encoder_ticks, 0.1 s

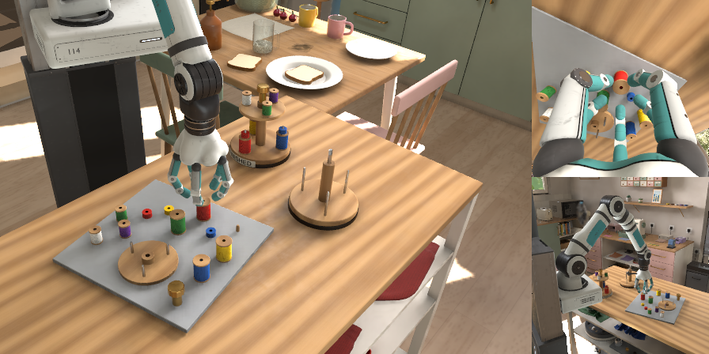R joints -10 39 107 0 34 9, 565 93 83, 0 0 -100, 100 3 0, 45, tips 0 -31 146, 29 -10 147, 18 25 147, -18 25 147, -29 -9 146. Torso joints 724. Base. Camera 1370 -234 754, -69 41 -59, 48 88 5
1931,2495,3264,2049,2430,2147,45,0,-31,146,29,-10,147,18,25,147,-18,25,147,-29,-9,146,724,0,0,2048

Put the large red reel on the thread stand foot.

1931,2503,3260,2049,2426,2147,46,0,-31,147,29,-10,147,18,25,147,-18,25,147,-30,-10,147,724,0,0,2048
